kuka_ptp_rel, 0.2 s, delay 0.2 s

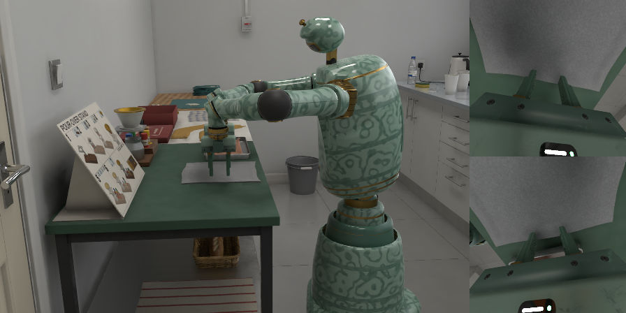R joints 100 -4 -88 69 121 -110 10, 529 77 33, -1 0 -100, 99 15 -1, 45. L joints 114 58 -107 111 122 -97 -1, 493 287 33, -1 0 -100, -99 -14 1, 45. Torso joints 208. Base. Camera 202 1802 492, 15 -96 -25, -99 -15 -2

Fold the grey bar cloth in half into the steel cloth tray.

R: PTP_REL {A1 -0.54, A2 -0.11, A3 -0.35, A4 -0.15, A5 -0.96, A6 0.41, A7 -0.19}
L: PTP_REL {A1 -0.78, A2 -0.14, A3 -0.05, A4 -0.50, A5 -0.54, A6 0.53, A7 -0.54}
